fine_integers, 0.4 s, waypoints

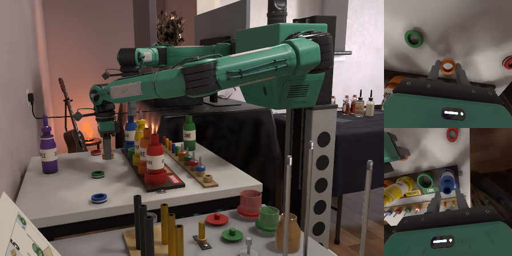R 595 -161 167, 0 0 -100, 1 -100 0, 37. L 713 -16 45, 0 0 -100, 0 -100 0, 38. Base. Camera 824 1175 368, -33 -92 -20, -94 34 -1
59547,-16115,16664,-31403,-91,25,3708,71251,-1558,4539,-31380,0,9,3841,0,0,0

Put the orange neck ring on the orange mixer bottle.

52886,-16906,14664,-31413,-120,50,3708,68503,2619,12539,-31410,155,11,2859,-22,-7,-1
